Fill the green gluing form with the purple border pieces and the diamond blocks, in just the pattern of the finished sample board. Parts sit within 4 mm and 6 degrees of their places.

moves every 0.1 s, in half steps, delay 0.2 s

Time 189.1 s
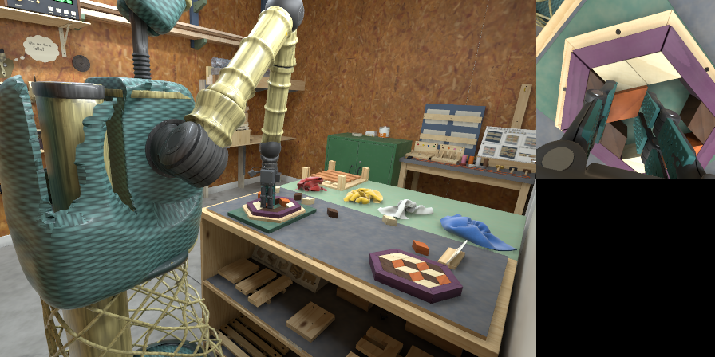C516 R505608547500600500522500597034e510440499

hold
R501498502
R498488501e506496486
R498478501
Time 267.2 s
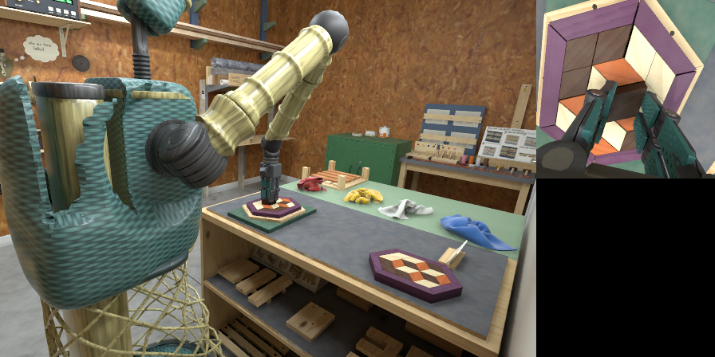C516 R507605556500600500426500567034e541455487

R500518500e503510510
R500510500e501506506
R500504500e499502503
R500502500502500499516e499500503
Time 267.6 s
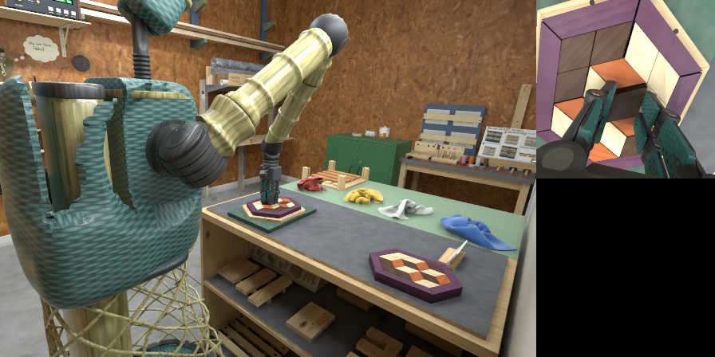C516 R507608556500600500426500567034e542457489

hold
hold
hold
R498498501
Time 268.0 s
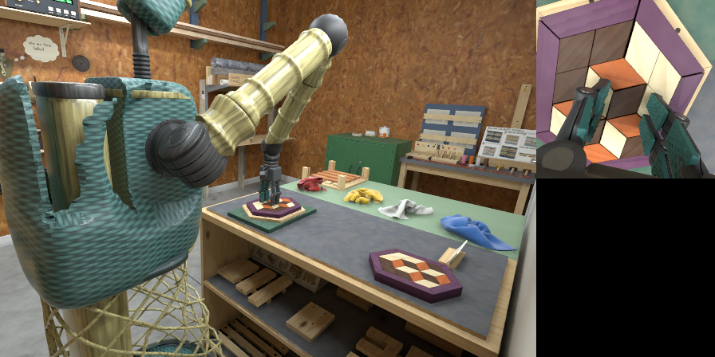C516 R507609556500600500426500567050e542457489

R498488501
R500480500
R499484498
hold
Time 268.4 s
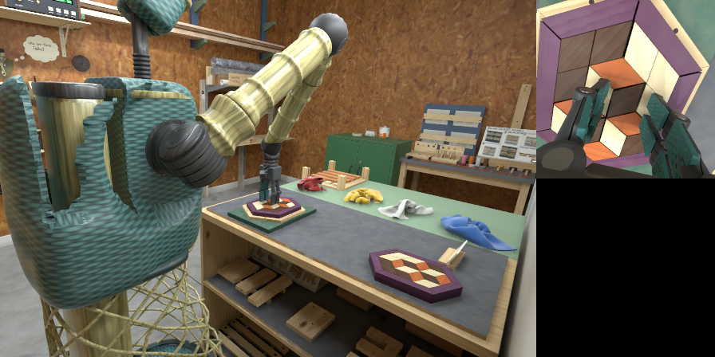C516 R507606556500600500426500568050e541456488

hold
hold
R500486500
R500468500500500500540
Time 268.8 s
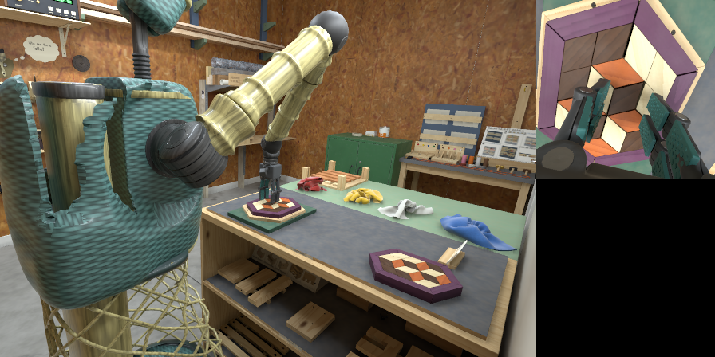C516 R507606556500600500426500567050e541455487

R500440500500500500540e506478457
R497414499500500500540e506470439
R497392493498500501540e501460424
R492384484498500501527e496456418
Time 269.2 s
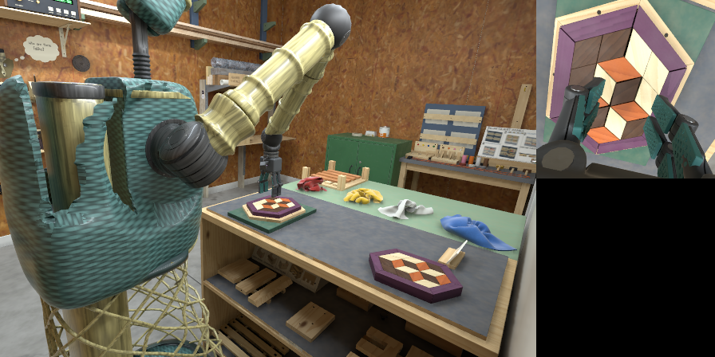C516 R507594556500600501426500568085e542450479

R484408463e495460420
R478442446e494466432
R480472450e493478454
R485492465e497488475
